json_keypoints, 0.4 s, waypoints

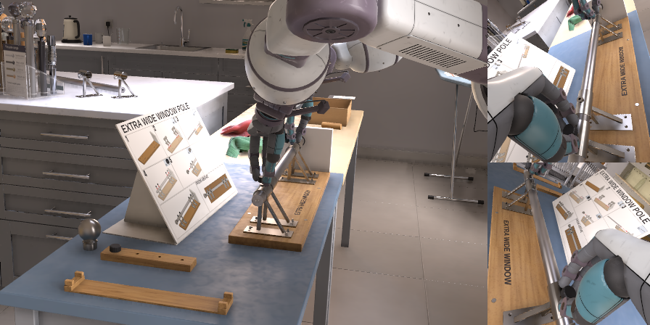R 702 -301 145, 2 5 -100, 41 91 6, 14, tips 21 40 153, 34 74 154, 9 75 154. L 610 135 149, 5 -4 -100, -66 75 -6, 14, tips 22 -41 153, 34 -75 154, 9 -75 154. Base. Camera 93 1379 533, 40 -88 -26, -91 -42 3
{"right": {"points": [699.8, -307.3, 265.2, 694.9, -316.3, 144.5, 708.7, -285.3, 146.4], "thumb": [20.8, 40.2, 152.6], "index": [34.0, 74.2, 153.8], "middle": [9.3, 75.1, 154.5]}, "left": {"points": [604.7, 138.9, 269.0, 599.2, 147.3, 148.2, 621.6, 121.8, 150.2], "thumb": [21.8, -40.6, 152.9], "index": [33.9, -74.7, 154.2], "middle": [8.9, -75.2, 153.8]}, "base": [0.0, 0.0, 0.000]}

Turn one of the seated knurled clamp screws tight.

{"right": {"points": [695.4, -304.7, 265.3, 693.6, -306.3, 144.9, 708.4, -292.7, 146.2], "thumb": [22.1, 52.8, 149.0], "index": [32.9, 68.6, 152.5], "middle": [9.1, 69.0, 151.9]}, "left": {"points": [607.5, 141.1, 268.0, 607.3, 143.2, 147.6, 616.6, 125.2, 149.0], "thumb": [23.1, -52.0, 148.9], "index": [32.6, -67.9, 152.1], "middle": [8.8, -69.8, 151.7]}, "base": [0.0, 0.2, 0.000]}
